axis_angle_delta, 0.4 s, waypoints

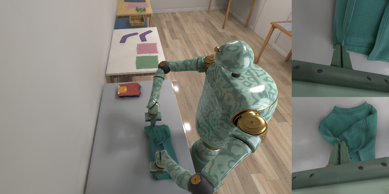R 423 -111 117, 1 1 -100, -100 0 -1, 4. L 426 212 49, 13 1 -99, -99 1 -13, 2. Base. Camera 480 630 1135, -2 -71 -70, -100 6 -4

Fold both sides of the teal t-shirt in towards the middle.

right position: -4.3 0.1 -1.9; rotation: -0.09 0.99 0.10 0.2; gripper: 0.2
left position: -2.4 0.0 -0.4; rotation: 0.00 -1.00 -0.01 4.9; gripper: 0.0
base: 0.0 0.0 0.0
